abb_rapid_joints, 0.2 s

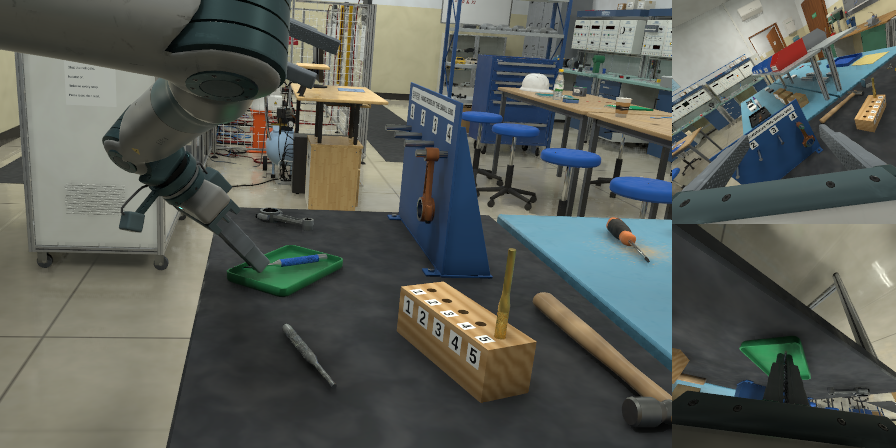R joints 86 -4 -118 110 -150 72 -74, 529 193 30, 59 34 -74, -50 87 0, 3. L joints 53 79 -52 138 27 -48 -137, 620 336 317, 92 -24 -31, -34 -88 -34, 128. Torso joints 698. Camera 524 -754 374, 12 95 -28, 99 -11 6
T_ROB_R: MoveAbsJ [85.6,-4.3,-117.8,110.2,-150.3,71.9,-73.8], vmax, fine, tool0;
T_ROB_R: g_MoveTo 3.0;
T_ROB_L: MoveAbsJ [53.2,79.3,-52.2,138.2,27.0,-47.8,-136.5], vmax, fine, tool0;
T_ROB_L: g_MoveTo 128.0;
Set_torso [698.3];

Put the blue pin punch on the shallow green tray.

T_ROB_R: MoveAbsJ [85.1,-4.3,-118.2,109.9,-151.1,71.8,-73.6], vmax, fine, tool0;
T_ROB_R: g_MoveTo 0.0;
